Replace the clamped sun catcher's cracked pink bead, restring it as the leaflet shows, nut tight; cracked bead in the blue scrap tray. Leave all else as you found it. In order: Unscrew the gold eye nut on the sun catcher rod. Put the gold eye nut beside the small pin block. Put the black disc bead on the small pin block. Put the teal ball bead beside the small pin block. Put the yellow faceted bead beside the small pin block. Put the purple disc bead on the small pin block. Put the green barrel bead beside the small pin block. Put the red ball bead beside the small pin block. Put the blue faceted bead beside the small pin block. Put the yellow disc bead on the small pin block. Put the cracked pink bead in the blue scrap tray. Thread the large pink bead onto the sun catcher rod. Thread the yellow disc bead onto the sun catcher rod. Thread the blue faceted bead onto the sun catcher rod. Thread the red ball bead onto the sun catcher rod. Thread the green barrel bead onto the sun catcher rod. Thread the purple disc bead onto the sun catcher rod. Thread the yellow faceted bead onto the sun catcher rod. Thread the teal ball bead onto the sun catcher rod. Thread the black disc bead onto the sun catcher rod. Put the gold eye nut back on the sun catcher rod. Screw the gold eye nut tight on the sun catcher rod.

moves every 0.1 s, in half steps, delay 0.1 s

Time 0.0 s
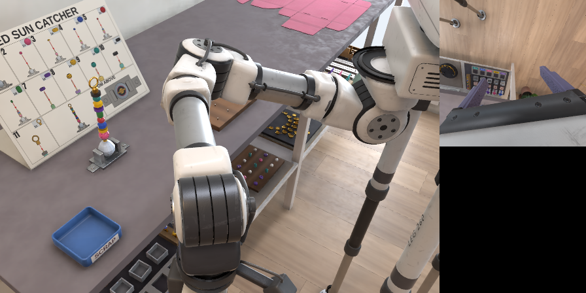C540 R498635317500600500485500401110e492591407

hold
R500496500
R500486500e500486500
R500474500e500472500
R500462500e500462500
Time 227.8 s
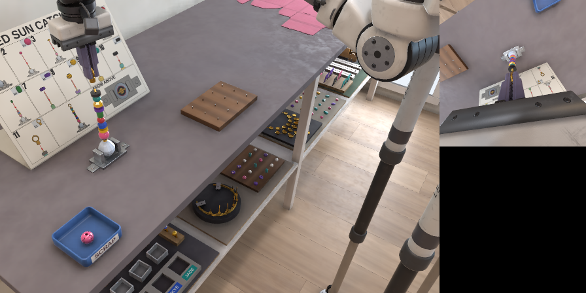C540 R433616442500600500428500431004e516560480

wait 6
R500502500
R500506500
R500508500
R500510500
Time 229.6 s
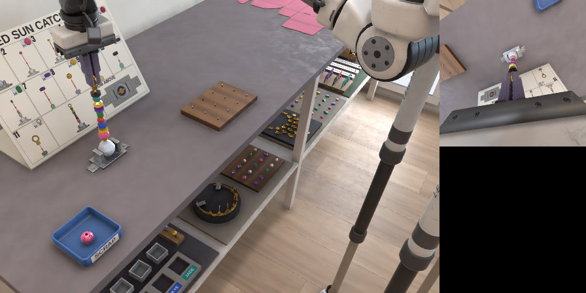C540 R434620442500600500428500431004e516562481

R500508500
hold
hold
R499504502502536501500
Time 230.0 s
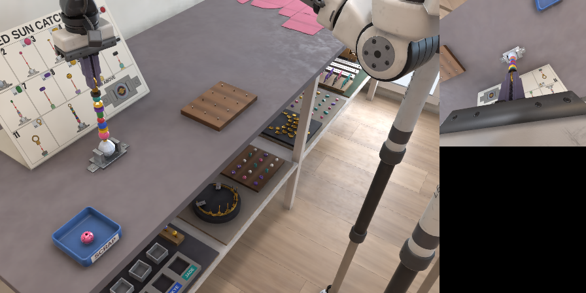C540 R434622441500600499428500431004e516563481

R499504502503572499500
R499504502503594499500
R499504502502606501500
R499504502502610501500
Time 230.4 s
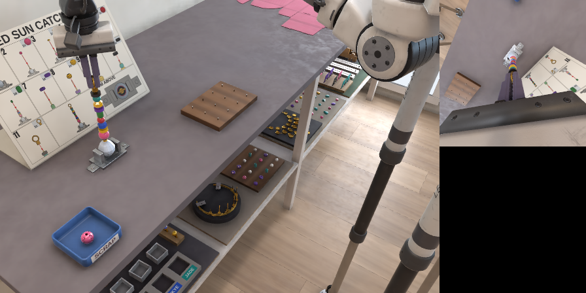C540 R434622441500600500402500479004e516561480

R499504502503612499500
R499504502503612499500
R499504502503612499500
R499504502501612498500
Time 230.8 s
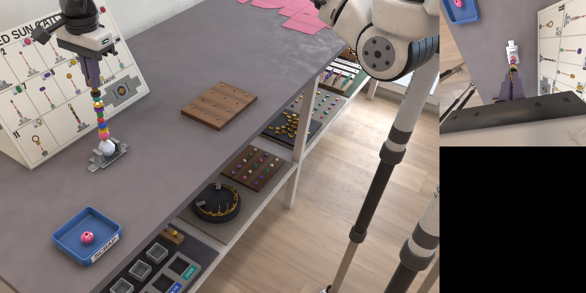C540 R433622441500600499419500558004e516558479

R501504503501612498500e500474487
R501504503501612498500e499488491
R501504503501610498500e499500497
R501504503501610498500
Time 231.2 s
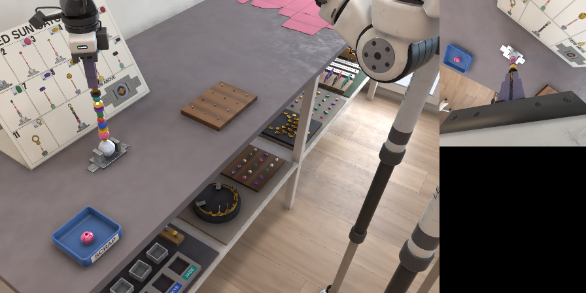C540 R433622442499600500489500599004e517554478

R501504503501610498531e497496497
R501504503501600498500
R502504501501578498500e496516505
R500504500499516497500
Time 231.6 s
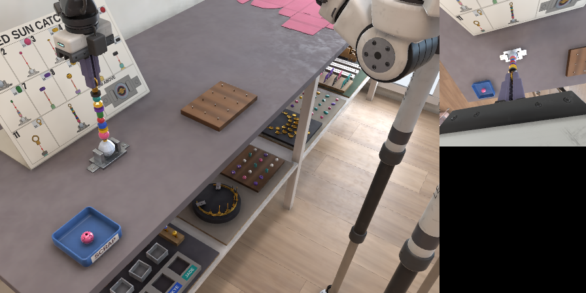C540 R433622442499600500561500579006e517552477

R499502502499450497500
R500500500500410500500
R501498498500394500500
R500500500500390500500
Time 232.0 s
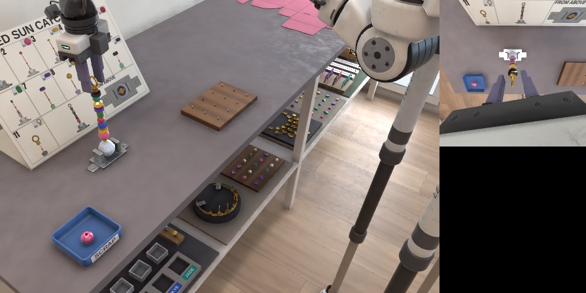C540 R433622442500600500526500597035e516557479

R500500500500390500500
R500502500500390500500
R501500498498390499500
R500500500498390499500
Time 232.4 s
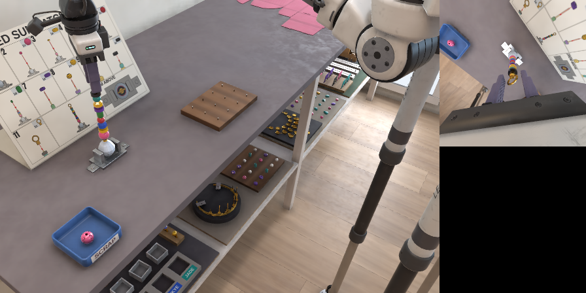C540 R433622442500600500445500584035e516561480

R500500500500388500500
R500500500500388500500
R500500500500390500466
R500500500498390499500
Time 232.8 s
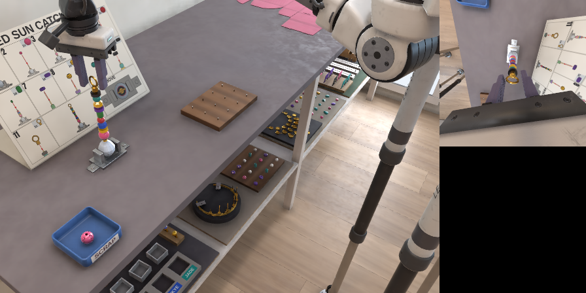C540 R433622442500600500401500515035e515565481

R500500500498392499500
R500500500500402500500
R500500500500422500500
R500500500500486500500
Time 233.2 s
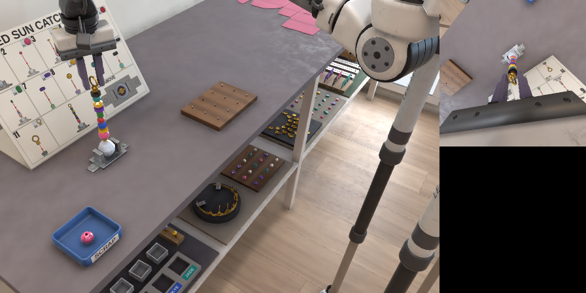C540 R433622442500600500418500443013e515567481

R500502500500552500500
R500504500500590500500
R500502500500606500500
R500504500500610500500
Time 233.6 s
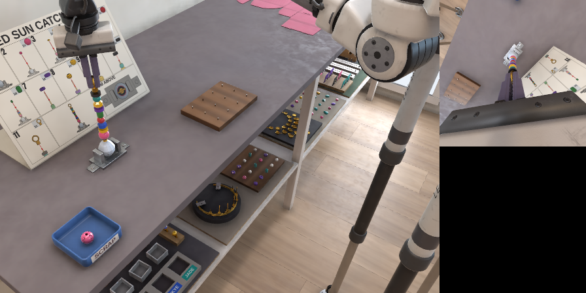C540 R433622442500600500402500479004e515567481

R500504500503610499500
R500504500501612498500
R500504500500612500500
R500504500503610499500
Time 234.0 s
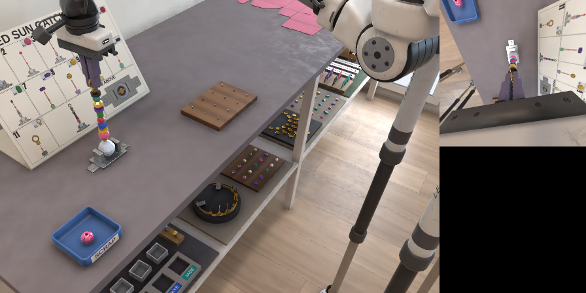C540 R434622442500600500419500559004e516564481

R500504500501612498500
R498504499501612498500
R498502499501610498500
R497504501501610498500
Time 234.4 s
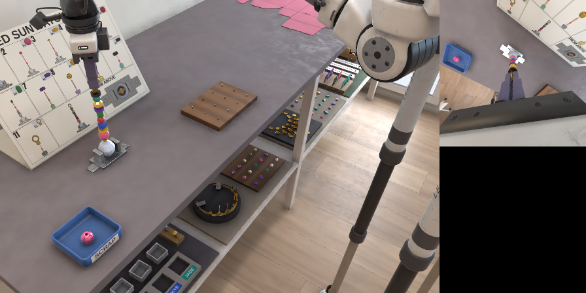C540 R434622442500600500489500599004e516560480

R499504502501610498530
R499504502501600498500
R499502502501578498500
R499502502501514498500
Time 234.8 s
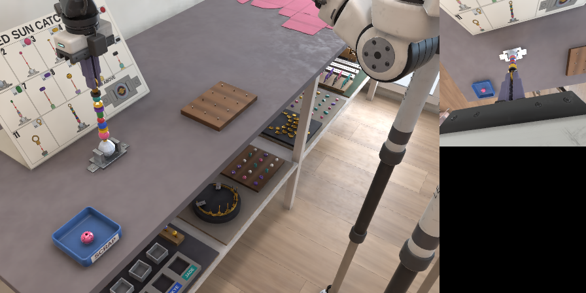C540 R434622442500600500561500579004e516556479

R499502502501448498500
R498502499498410499500
R501500498498396499500
R502500501500390500500
